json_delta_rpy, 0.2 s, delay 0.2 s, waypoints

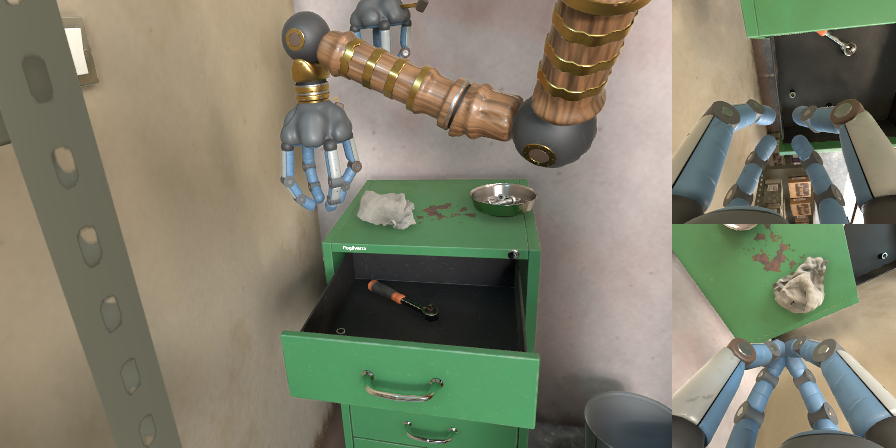R 845 58 1169, 0 0 -100, 34 94 0, 4, tips 0 -10 179, 12 1 180, 1 14 178, -11 2 180. L 631 314 995, 0 0 -100, 0 -100 0, 36, tips 0 28 179, 27 0 179, 0 -28 179, -28 0 179. Camera -195 620 1297, 86 -34 -38, -40 -91 -10

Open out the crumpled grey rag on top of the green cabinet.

{"right": {"position": {"x": -40.1, "y": 12.5, "z": -68.5}, "rotation": {"roll": -0.1, "pitch": 0.0, "yaw": -0.2}, "grip": 0.24, "thumb": {"thumb_x": 0.0, "thumb_y": -23.4, "thumb_z": -0.5}, "index": {"index_x": 21.9, "index_y": 1.6, "index_z": -0.4}, "middle": {"middle_x": 0.0, "middle_y": 19.5, "middle_z": 0.6}, "ring": {"ring_x": -22.5, "ring_y": 1.2, "ring_z": -0.6}}, "left": {"position": {"x": 0.0, "y": 0.1, "z": -0.3}, "rotation": {"roll": 0.0, "pitch": -0.1, "yaw": 0.0}, "index": {"index_x": 0.4, "index_y": -0.1, "index_z": 0.2}, "middle": {"middle_x": 0.0, "middle_y": -0.4, "middle_z": 0.2}, "ring": {"ring_x": -0.4, "ring_y": -0.1, "ring_z": 0.2}}}
